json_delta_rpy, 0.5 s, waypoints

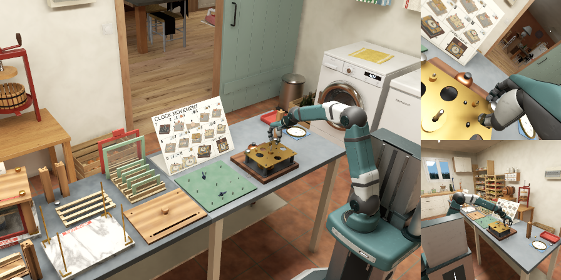R -16 -592 110, 0 -1 -100, -15 -99 1, 36, tips 16 24 124, 21 70 125, 6 79 127. Base. Camera 1305 599 1186, -51 -68 -53, -81 59 3

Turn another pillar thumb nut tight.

{"arm": {"position": {"x": -43.8, "y": -17.6, "z": 0.0}, "rotation": {"roll": 0.7, "pitch": -0.3, "yaw": -3.5}, "grip": 0.33, "thumb": {"thumb_x": -1.1, "thumb_y": -1.0, "thumb_z": -0.1}, "index": {"index_x": -0.4, "index_y": -2.4, "index_z": -0.1}, "middle": {"middle_x": -2.0, "middle_y": -9.2, "middle_z": -1.6}}, "base": {"forward": -0.3, "left": 0.0, "turn_left": -0.1}}
